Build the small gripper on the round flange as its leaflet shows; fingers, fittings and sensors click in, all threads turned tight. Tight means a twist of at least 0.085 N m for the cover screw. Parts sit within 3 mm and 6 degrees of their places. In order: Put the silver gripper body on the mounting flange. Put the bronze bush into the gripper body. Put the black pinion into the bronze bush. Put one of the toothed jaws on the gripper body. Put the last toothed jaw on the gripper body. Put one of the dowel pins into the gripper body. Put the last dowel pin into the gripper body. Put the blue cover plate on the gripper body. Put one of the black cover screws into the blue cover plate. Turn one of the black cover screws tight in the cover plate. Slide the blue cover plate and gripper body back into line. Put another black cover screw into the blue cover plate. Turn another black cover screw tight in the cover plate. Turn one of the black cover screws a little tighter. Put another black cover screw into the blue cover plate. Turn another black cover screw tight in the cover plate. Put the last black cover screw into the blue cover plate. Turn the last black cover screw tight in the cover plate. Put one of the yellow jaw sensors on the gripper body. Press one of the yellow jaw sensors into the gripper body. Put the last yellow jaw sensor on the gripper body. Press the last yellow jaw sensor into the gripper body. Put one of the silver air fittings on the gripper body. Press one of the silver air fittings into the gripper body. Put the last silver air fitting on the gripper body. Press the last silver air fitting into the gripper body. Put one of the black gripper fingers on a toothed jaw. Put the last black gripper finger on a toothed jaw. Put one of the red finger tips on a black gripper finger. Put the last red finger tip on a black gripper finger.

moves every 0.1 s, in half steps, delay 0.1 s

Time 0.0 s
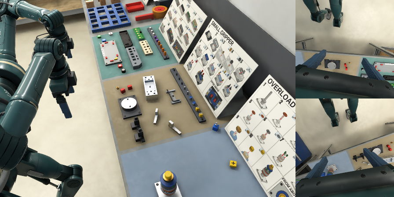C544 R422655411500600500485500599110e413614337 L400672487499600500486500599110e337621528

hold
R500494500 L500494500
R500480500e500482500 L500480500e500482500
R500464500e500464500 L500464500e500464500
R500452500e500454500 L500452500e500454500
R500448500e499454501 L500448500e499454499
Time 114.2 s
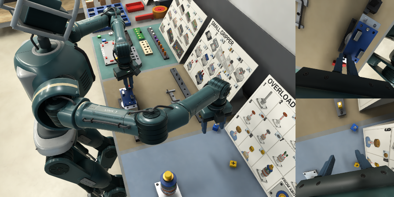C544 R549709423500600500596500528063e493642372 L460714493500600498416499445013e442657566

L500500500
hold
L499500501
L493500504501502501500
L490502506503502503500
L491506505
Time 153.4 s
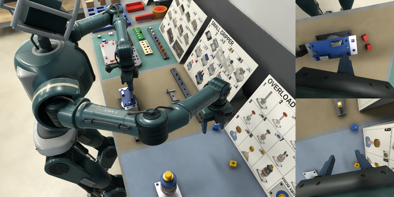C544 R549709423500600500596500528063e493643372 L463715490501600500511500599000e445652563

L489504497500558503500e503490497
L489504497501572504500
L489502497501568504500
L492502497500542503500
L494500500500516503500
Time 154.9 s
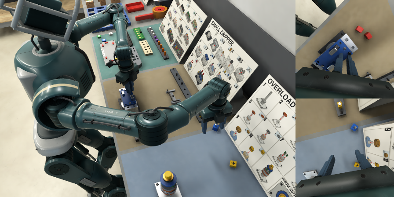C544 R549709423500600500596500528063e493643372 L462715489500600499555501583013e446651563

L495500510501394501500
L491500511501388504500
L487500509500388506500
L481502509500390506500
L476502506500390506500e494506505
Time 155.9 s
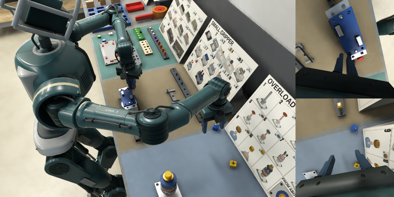C544 R549709424500600500596500528063e493643372 L462714495502600502403502524002e443654566

L487506474494496505500
L487506474494508505500
L489506472493546507500
L492506470493586507500
L492506470493610507500
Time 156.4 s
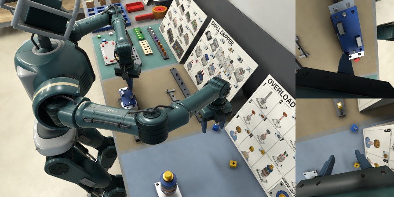C544 R549709423500600500596500528063e493643372 L462714495501600503408500540000e444654565

L490506471493614507500
L487506474494614505500
L486506478495606507500e507492493
L487506482495568507500
L487506488496528504500
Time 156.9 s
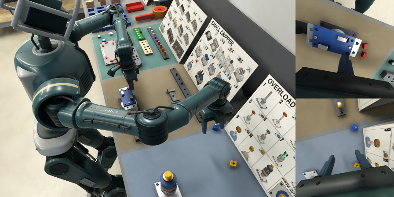C544 R549709423500600500596500528063e493643372 L463714491501600502480499598000e445651563

L488506492496506504500
L486506494
L486506494497504505500
L486506494497528505500
L486506491498556504500
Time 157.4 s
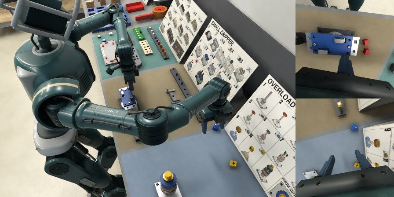C544 R549709423500600500596500528063e493643372 L463714491501600500489500599000e445651563

L488506492498570504500
L488506492498568504500
L490506495498542504500
hold
L492502497500504503500
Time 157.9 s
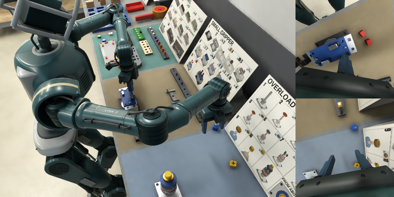C544 R549709423500600500596500528063e493643372 L462715490501600500536500593000e446651563

hold
hold
L492502497500528503500
L490502495500558503500
L490502495500570503500
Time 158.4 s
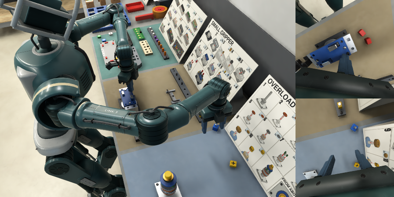C544 R549709423500600500596500528063e493643372 L462715489501600500549500587000e446651562

L492500497500568503500
L493500498500544503500
hold
hold
hold
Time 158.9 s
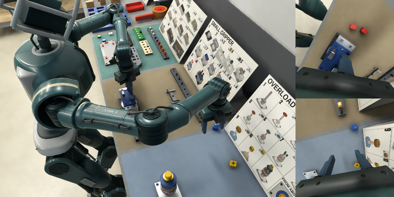C544 R549709423500600500596500528063e493643372 L461715489500600500578501562000e446651562

L499500499500500500513
hold
hold
hold
hold
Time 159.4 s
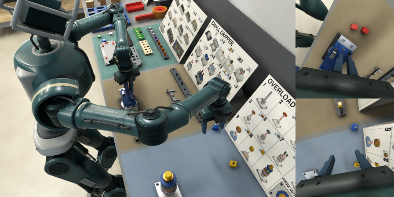C544 R549709423500600500596500528063e493643372 L461715488499600499578501562013e447651562

hold
L501502504500474500500
L502500506500428500500
L502500509501392501500e497504503
L499502511501380501500e496502504
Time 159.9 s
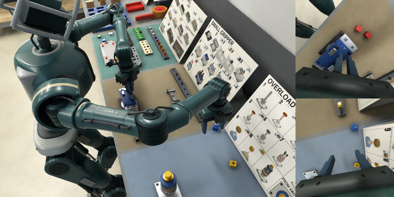C544 R549709423500600500596500528063e493643372 L462715489500600499545501589013e446652562

L494502511501378501500e494506505
L488502511500378503500e493506507
L484502512501378504500
L478502509500380506500
L474502501500406506488
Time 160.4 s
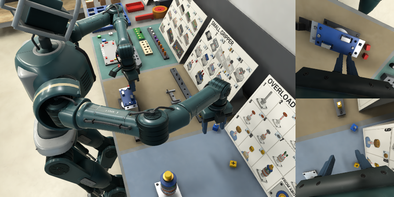C544 R549710423500600500596500528063e493643372 L464715492502600500441501581012e444653564

L473504494498452507500
L477504486
L481506482495498507500
L483506481495520507500
L484504479495558507500
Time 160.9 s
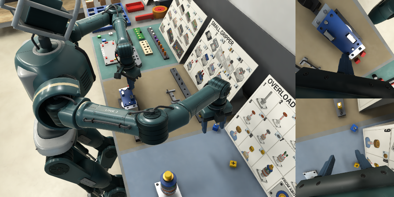C544 R549709423500600500596500528063e493643372 L463715493502600502429500570000e444653565

L484504479495564507500
L484504482495538507500
hold
hold
L484504485496530504500
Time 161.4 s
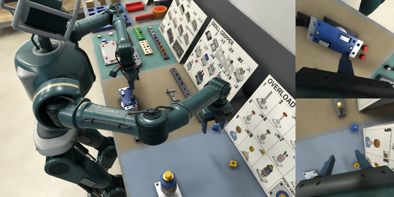C544 R549709423500600500596500528063e493643372 L463715492501600501452499588000e445653564

L484504482497558505500
L484504485497572505500
L485504486497568505500
L486504491497542505500
L486504494497516505500
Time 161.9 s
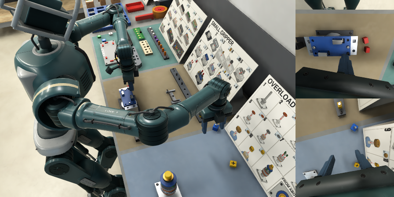C544 R549709423500600500596500528063e493643372 L463715491501600501501499600000e445652563

hold
hold
L486504494498528504500e503496495
L486504491498558504500e503496497
L488504492498572504500e501498499
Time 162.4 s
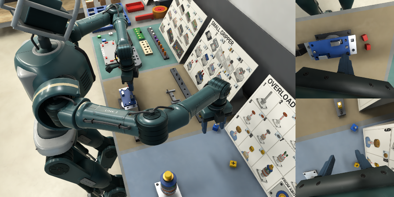C544 R549709423500600500596500528063e493643372 L463715490501600500522500597000e446651563

L488504492500568506500e504498496
L490504495500542506500
L493502498500516503500
hold
hold
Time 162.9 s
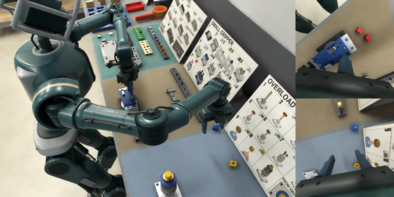C544 R549709423500600500596500528063e493643372 L462715489500600500552500585000e446651562

L494500500500500503513
hold
hold
hold
L500500508500490500500
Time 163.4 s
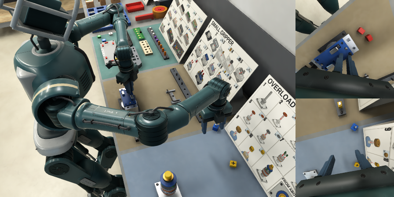C544 R549709423500600500596500528063e493643372 L461715488499600499553501585012e446651562

L501500510501454501500
L501500513503414500500
L498500515504394502500
L492500515503388503500
L487502512501388504500
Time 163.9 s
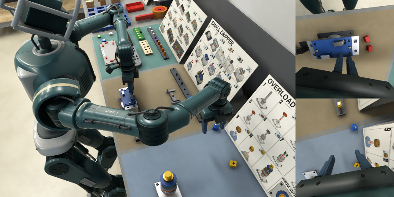C544 R549710423500600500596500528063e493643372 L464715490501600499485502599012e445653563

L480502507501388504500e497502503
L474502504500390506500
L470502500498388507500
L468504494495388507500
L468506488495398507488
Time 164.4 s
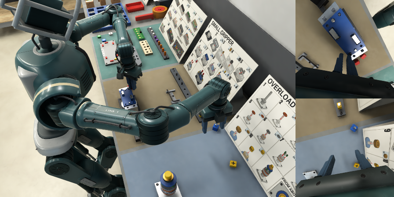C544 R549709424500600500596500528063e493643372 L464714494503600501408502539011e443654565

L473508481495434507500
hold
hold
L489508472491508505500
L490508471491546505500
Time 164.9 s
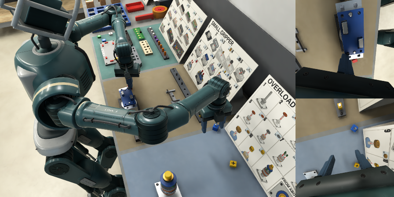C544 R549709424500600500596500528063e493643372 L461714495501600503401501513000e443654565

L493508471493588507500
L492508470493610507500e507496493
L490508471493612507500
L490508474493614507500
L489508478494606505500
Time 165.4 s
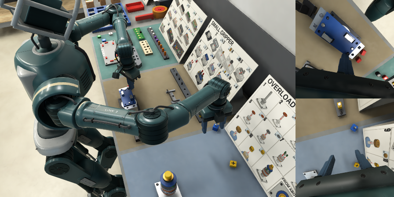C544 R549709423500600500596500528063e493643372 L463714492501600502449499586000e445652564

L487508482494568505500
L487508488496526504500
hold
hold
L488508489497530505500
